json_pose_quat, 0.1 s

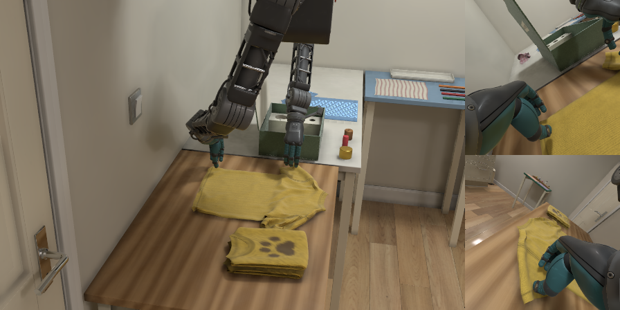R -10 -175 46, 1 5 -100, 4 100 5, 30, tips 15 24 124, 21 69 125, 4 69 125, -12 70 122. L 259 -127 44, -8 -6 -99, 5 100 -6, 28, tips 15 -25 124, 21 -68 125, 4 -69 125, -12 -70 122. Base. Camera -73 1683 965, 14 -89 -44, -99 -16 2
{"right": {"position": [-0.010, -0.175, 0.046], "rotation": [0.004, 0.021, 0.999, 0.025], "gripper": 0.030, "thumb": [0.015, 0.024, 0.124], "index": [0.021, 0.069, 0.125], "middle": [0.004, 0.069, 0.125], "ring": [-0.012, 0.070, 0.122]}, "left": {"position": [0.259, -0.127, 0.044], "rotation": [0.041, -0.029, -0.998, 0.030], "gripper": 0.028, "thumb": [0.015, -0.025, 0.124], "index": [0.021, -0.068, 0.125], "middle": [0.004, -0.069, 0.125], "ring": [-0.012, -0.070, 0.122]}, "base": [0.000, 0.000, 0.000]}

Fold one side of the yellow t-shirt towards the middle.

{"right": {"position": [-0.007, -0.179, 0.028], "rotation": [0.004, 0.020, 0.999, 0.032], "middle": [0.004, 0.070, 0.126], "ring": [-0.013, 0.069, 0.122]}, "left": {"position": [0.261, -0.135, 0.028], "rotation": [0.007, -0.024, -1.000, -0.011], "index": [0.020, -0.068, 0.125], "ring": [-0.012, -0.069, 0.122]}}
